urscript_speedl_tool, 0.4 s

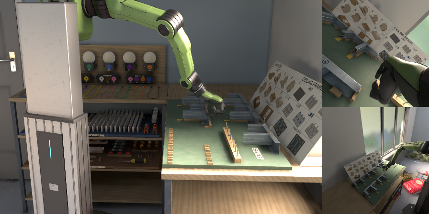R 254 501 1560, 12 99 -6, 99 -12 4, 5, tips 18 33 106, 18 61 108, 6 44 74, -10 40 66. Base. Camera 579, 0 28 96, 100 0 0

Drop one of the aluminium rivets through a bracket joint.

speedl(in_tool([0.000, 0.000, 0.000, 0.00, 0.00, 0.00]), a=5)
rq_move(243)
set_thumb([0.000, 0.000, 0.000])
set_index([0.000, 0.000, 0.000])
set_middle([0.000, 0.000, 0.000])
set_ring([0.000, 0.000, 0.000])
set_base([0.285, -0.025, -0.468])
